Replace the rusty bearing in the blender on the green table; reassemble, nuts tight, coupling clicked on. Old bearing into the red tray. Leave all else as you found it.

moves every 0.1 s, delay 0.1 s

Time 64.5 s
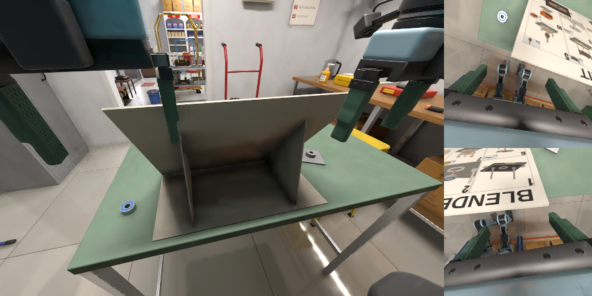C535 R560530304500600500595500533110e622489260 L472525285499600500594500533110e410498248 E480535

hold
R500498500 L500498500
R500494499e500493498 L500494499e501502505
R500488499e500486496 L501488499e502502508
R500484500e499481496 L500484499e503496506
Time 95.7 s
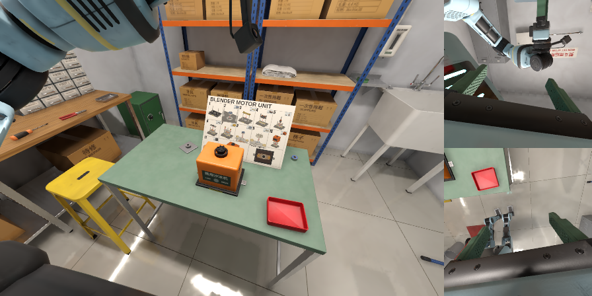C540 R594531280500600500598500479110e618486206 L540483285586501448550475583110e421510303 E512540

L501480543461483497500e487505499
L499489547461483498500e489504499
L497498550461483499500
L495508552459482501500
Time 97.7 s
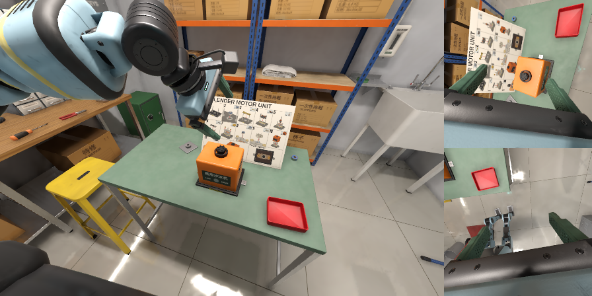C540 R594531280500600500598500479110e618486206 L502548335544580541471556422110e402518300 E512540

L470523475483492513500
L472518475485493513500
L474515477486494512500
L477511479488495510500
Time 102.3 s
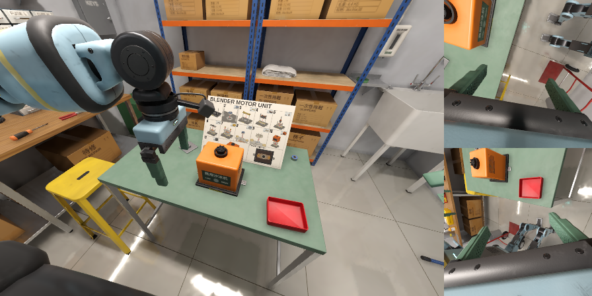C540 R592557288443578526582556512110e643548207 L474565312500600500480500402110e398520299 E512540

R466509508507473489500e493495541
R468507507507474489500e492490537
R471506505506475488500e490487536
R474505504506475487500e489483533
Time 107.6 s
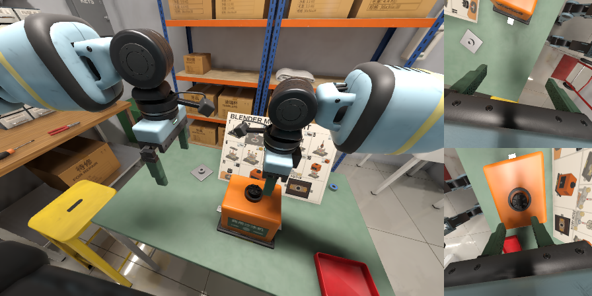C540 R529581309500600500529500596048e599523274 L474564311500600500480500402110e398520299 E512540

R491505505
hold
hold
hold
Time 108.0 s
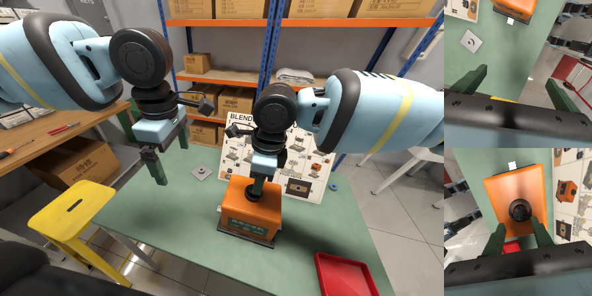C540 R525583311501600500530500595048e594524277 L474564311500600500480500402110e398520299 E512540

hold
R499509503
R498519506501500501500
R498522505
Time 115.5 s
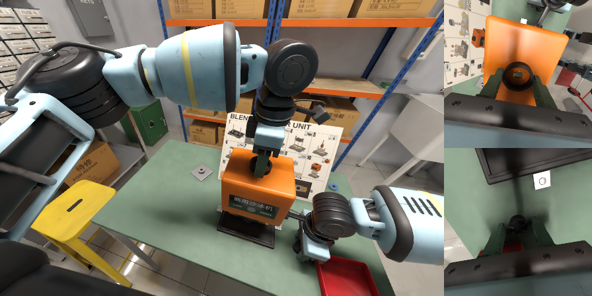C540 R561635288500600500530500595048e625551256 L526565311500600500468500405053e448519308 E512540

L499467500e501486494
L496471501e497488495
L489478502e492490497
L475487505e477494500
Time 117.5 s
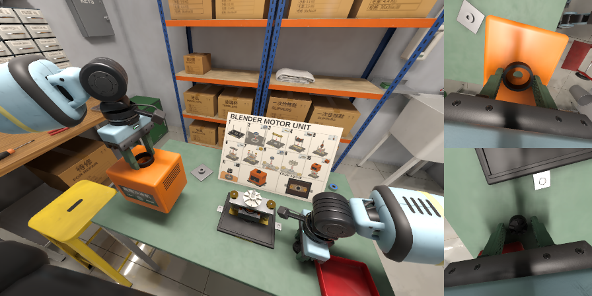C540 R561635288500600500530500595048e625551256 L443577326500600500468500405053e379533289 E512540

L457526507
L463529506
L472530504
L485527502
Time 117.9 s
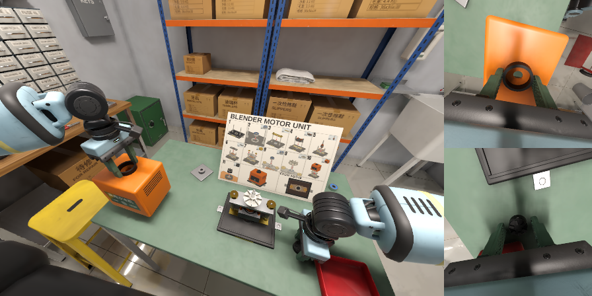C540 R561635288500600500530500595048e625551256 L426589329500600500468500405053e369540278 E512540

L495521500
L500510500
L500502500
hold
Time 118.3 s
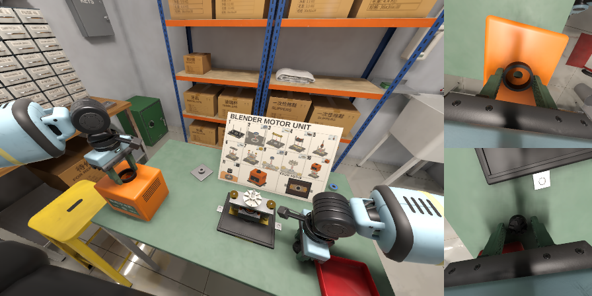C540 R561635288500600500530500595048e625551256 L424597330500600500468500405053e367543276 E512540

hold
L501504500
L501508500
L500507500500501500500
L500504500
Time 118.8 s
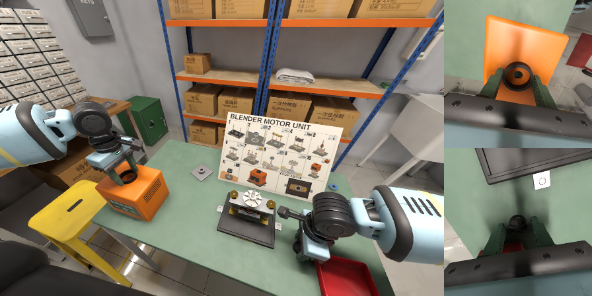C540 R561635288500600500530500595048e625551256 L424599330500600500468500405053e367544276 E512540

L500503500
L500503500
L500503500
hold
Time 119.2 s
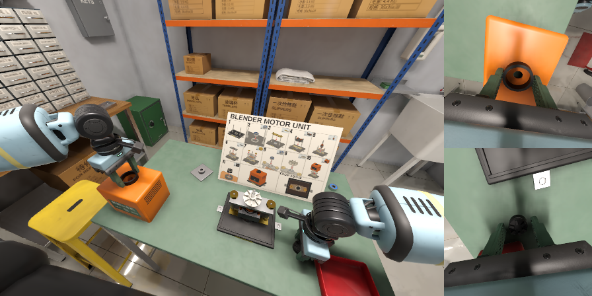C540 R561635288500600500530500595048e625551256 L424600330500600501468501405054e367544276 E512540

hold
L500503500499500500519
L500500500
L500488500
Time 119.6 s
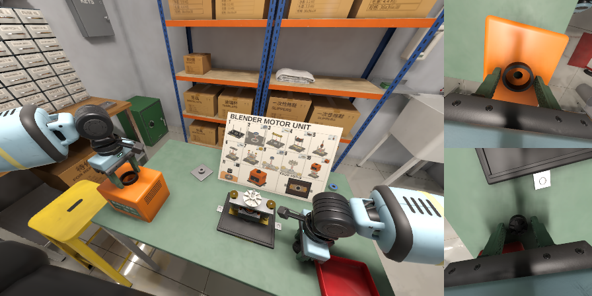C540 R561635288500600500530500595048e625551256 L424601330500600500468500405069e367544276 E512540

L503476499
L515472497e506488508
L529473495
L541480494
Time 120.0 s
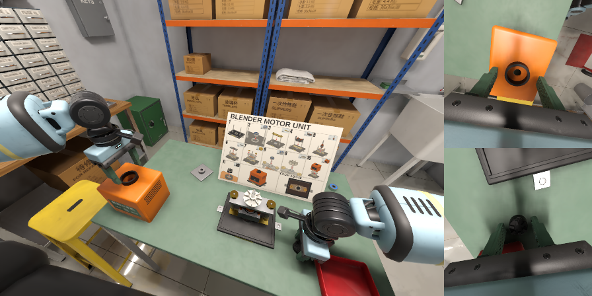C540 R561635288500600500530500595048e625551256 L428591329500600500468500405072e369541278 E512540

L548488492
L551494492
L552498491e531491529
L552501491500500500500e533492528
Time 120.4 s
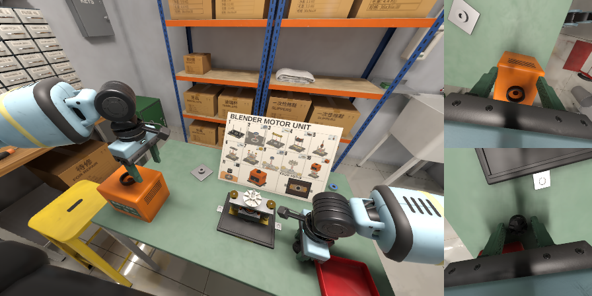C540 R561635288500600500530500595048e625551256 L449586325500600500468500405072e378538289 E512540

L552502492e536493527
L552504492
L552504492
L551505491
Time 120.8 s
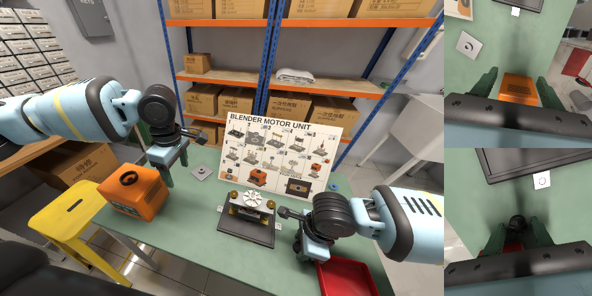C540 R561635288500600500530500595048e625551256 L472587321500600500468500405072e395534301 E512540

L552506491e547497519
L552507492501500500500
L551507492
L551508491
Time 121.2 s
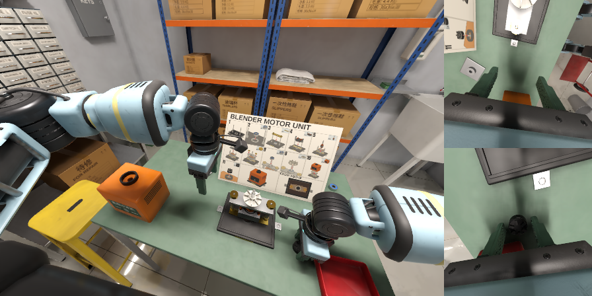C540 R561635288500600500530500595048e625551256 L495590317499600500468500405072e415534310 E512540

L551508492e550503507
L549509492e548501503
L545508492
L535506494
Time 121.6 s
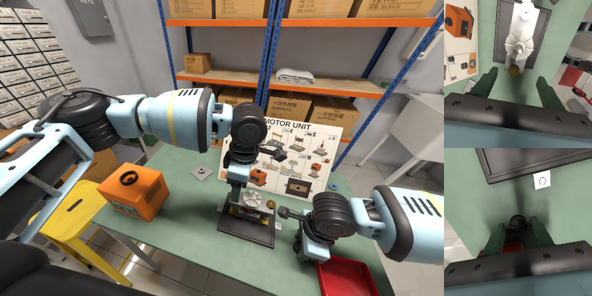C540 R561635288500600500530500595048e625552256 L517594313499600500468500405072e437535313 E512540

L523505496
L512502499
hold
L500500500
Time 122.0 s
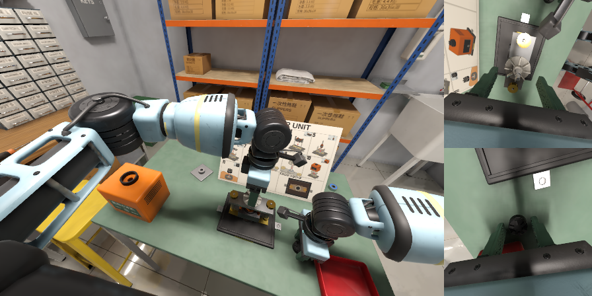C540 R561635288500600500530500595048e625551256 L526596311500600500468500405072e448537312 E512540

hold
L500501500500499500500
L500508500
L500515501
L500516500
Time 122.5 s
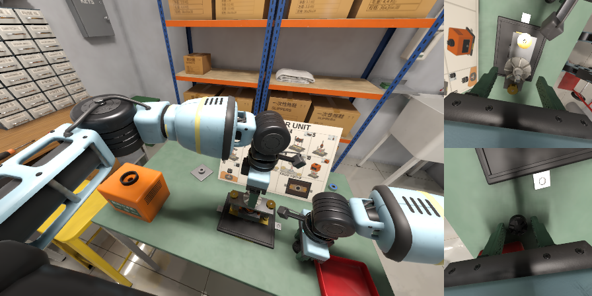C540 R561635288500600500530500595048e625551256 L526598311500600500469500405072e448538312 E512540

L500513500
L500510500
L500507500
hold
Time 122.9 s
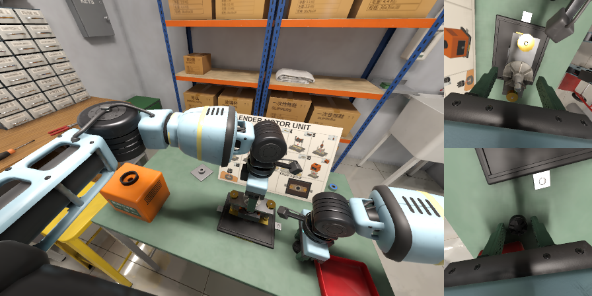C540 R561635288500600500530500595048e625551256 L526603311500600500468500405072e448541312 E512540

L500501500
L500500500500500499460
L500500500500500500460
L500500500500500500460
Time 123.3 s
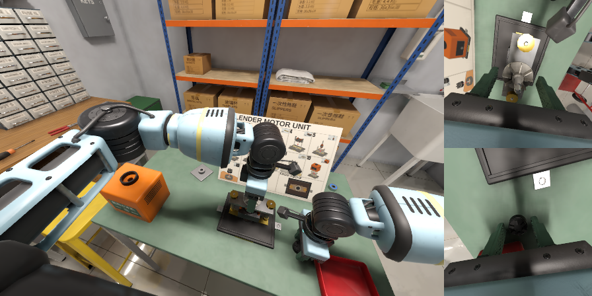C540 R561635288500600500530500595048e625551256 L526604311500600500469500405057e448542312 E512540

L500500500500500500460
L500500500500499500490
L500500500500500500490
L500500500500500500490
hold
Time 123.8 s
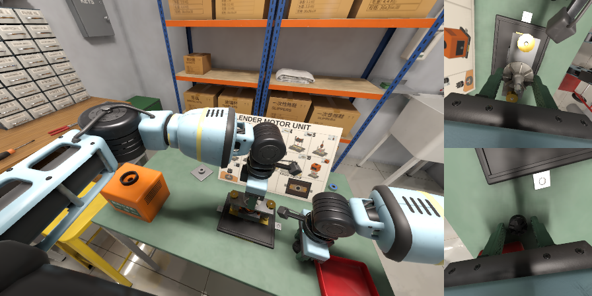C540 R561635288500600500530500595048e625551256 L526604311500600500469500405055e448542312 E512540

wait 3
R500489500 L500490500e500491500
R499477500 L500478500e499485499
R496466502 L500471500e499482498
R491459506 L499469501e499483498
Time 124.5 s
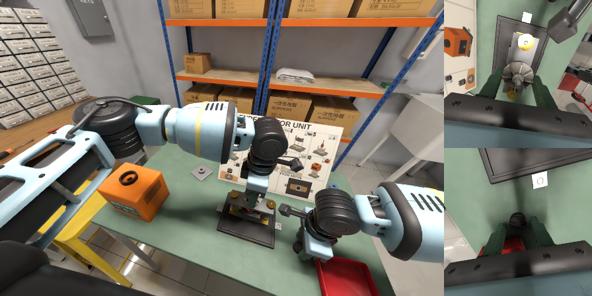C540 R561630288500600500530500595048e626549255 L526599311500600500469500405055e448538312 E512540

R483459510 L496470503
R477460515 L491472506
R473462519 L481486513
R471466520 L471504519
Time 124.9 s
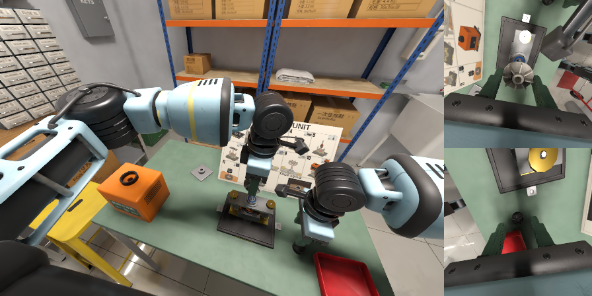C540 R554612293500600500530500595048e622540260 L524586313500600500469500405055e446532312 E512540

R469468521e472479522 L466518522
R468470522e469481522 L465526523
R466473524e466486522 L467531522e469513500
R465479524500501500497 L468534521
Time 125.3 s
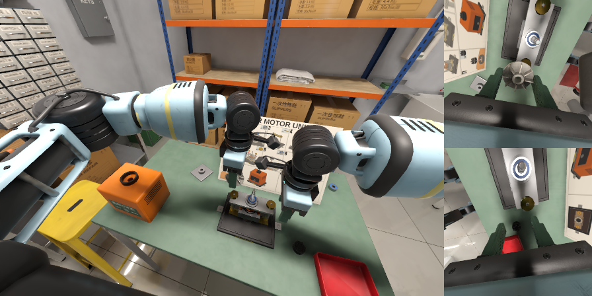C540 R541597302500600500530500595048e610532269 L510592322500600500469500405055e433536313 E512540

R467490523500501500497 L470534520
R471504519500500500500 L472538518
R482513512 L474539517
R493516505 L476541515
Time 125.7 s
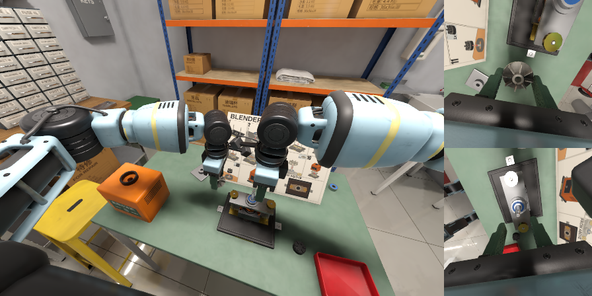C540 R526593312500600499531501595045e596530278 L497607331500600500469500405055e422544312 E512540

R499511502 L484542511e491518497
L490541507
L495533504
L498523501
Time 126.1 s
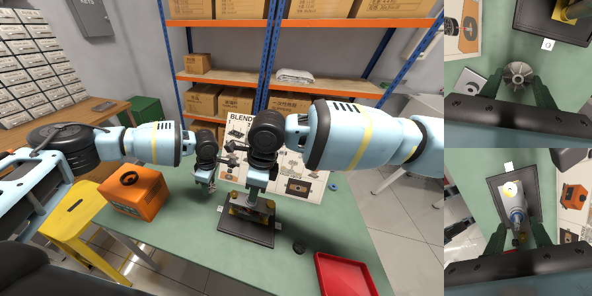C540 R524597313500600500531500595045e593533280 L490626336500600500469500405055e418553311 E512540

L500511500
hold
hold
hold
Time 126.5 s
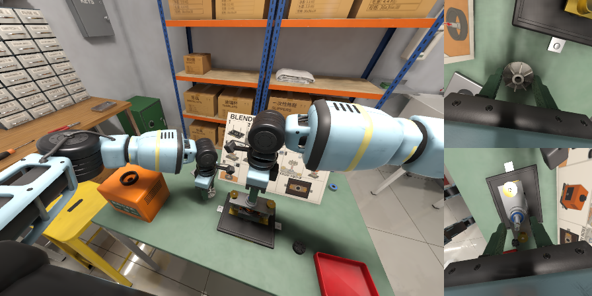C540 R524598313500600500531500595045e593533280 L489632336500600500469500405055e419556311 E512540

R500509499 L500503500
R500517499 L500507500
R500518500 L500508500
R500514500e497504502 L500505500
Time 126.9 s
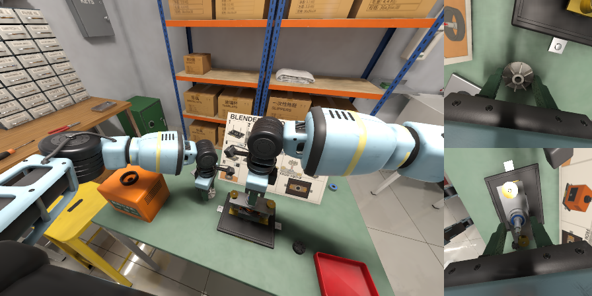C540 R524602313500600500531500595045e593535280 L489634336500600500469500405055e419557311 E512540

R500511500 L500504500
R500507500 L500504500
hold
R500501500
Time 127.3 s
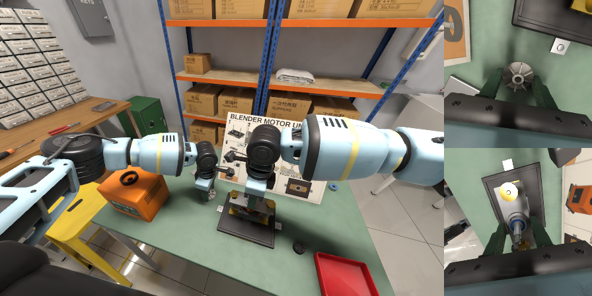C540 R524606313500600500531500595045e593537280 L489635337500600500469500405055e419558311 E512540

R500500500500500500460
R500500500500500500460
R500500500500500500460
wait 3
R500500501500500500466
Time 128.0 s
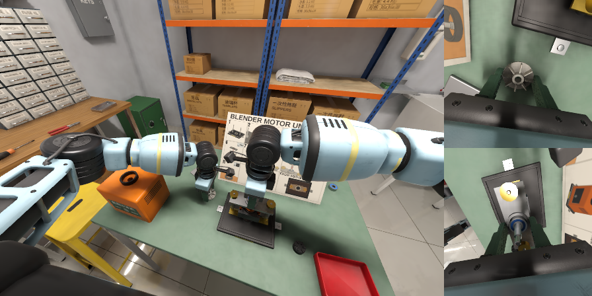C540 R524606313500600500531500595034e593537280 L489635337500600500469501405055e419558311 E512540

hold
R500500500
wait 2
R500489500 L500501500500500500517
R500478500 L500500500
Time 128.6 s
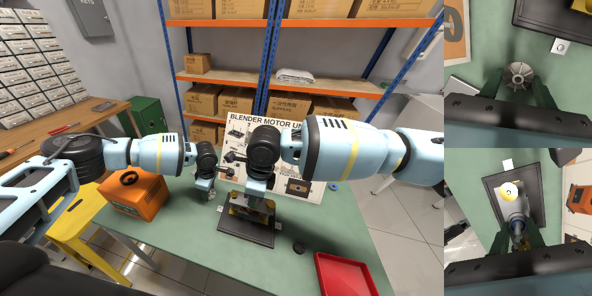C540 R524606313500600500531500595031e593537280 L489635337500600500469501405055e419558311 E512540

R500471500
R500468500 L500497500
R501466500e500480496 L500488500
R504468500 L500478499499502500497
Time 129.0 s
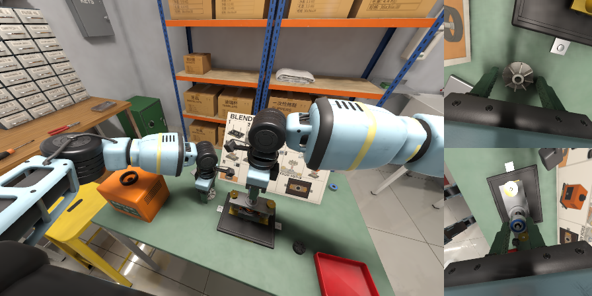C540 R524593313500600500531500595031e594529279 L489634337500600500469501405072e419557311 E512540

R514478500 L501471499499508500500e497482501
R526491501 L501469499500514500500
R536508502 L502468499500517500500
R540522502 L504467498500518500500
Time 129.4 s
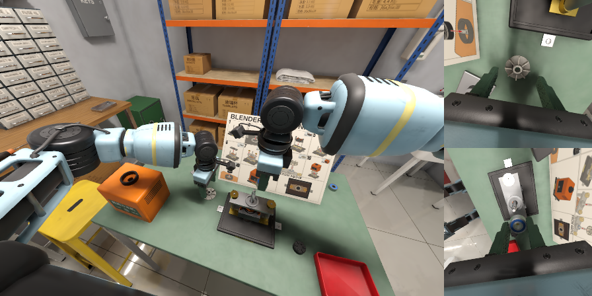C540 R531585313500600500531500595031e598527276 L489624336500600500458500409072e418551311 E512540

R540531502e527515486 L505467496500518500493
R539535502 L506467495499518500489
R536537502 L506468494499517500500
R534538502 L508468493500517500497e503482500
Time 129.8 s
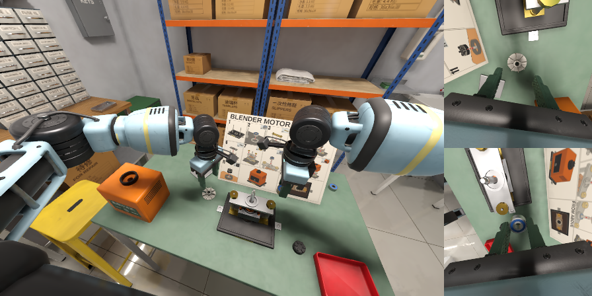C540 R548597314500600500531500595031e611534269 L491609335500600500435500424058e417545311 E512540

R532540502 L510469492500517500500e505482500
R529542502 L511470491500518500496e507484500
R524543502 L512471489500518500500
R518541502 L514473488499517500497
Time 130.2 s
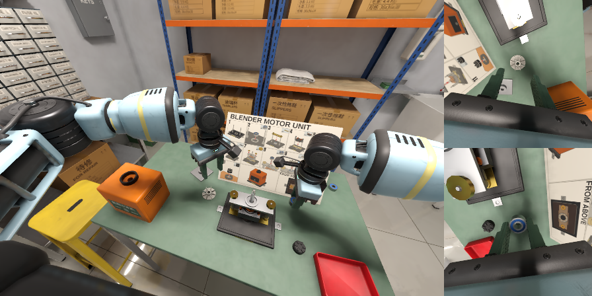C540 R562615315500600500531500595031e618543264 L495595331501600500417501444051e420537311 E512540

R510534501 L517475486500517500500
R503523500e499509501 L518479484500518500496
R500512500e498503502 L521483482500518500500
L522491480500517500497
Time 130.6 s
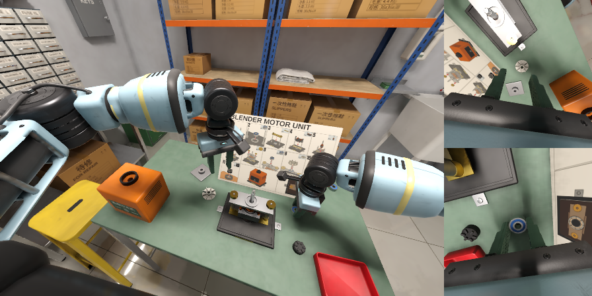C540 R567630315500600500531500595031e619550263 L502584325501600500405501469044e425532311 E512540

L521503482500518500500
L517518485500517500497
L510528491500514500500e508511502
R499500500 L504532496500511500500
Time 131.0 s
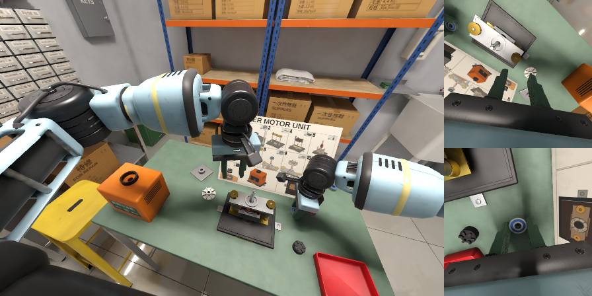C540 R567631315501600500531500595031e618550263 L511587316500600500400500497038e434534312 E512540

L501529499500506500500
L500523500
L500512500
hold
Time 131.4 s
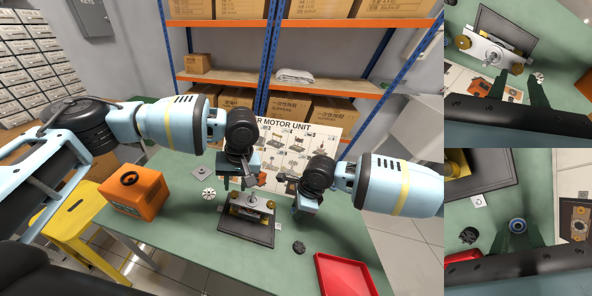C540 R567632315501600500531500595031e618550264 L512598316500600500400500505038e434539313 E512540

hold
R500504500 L500507500
R500508500 L500515500
R500508499 L500517500
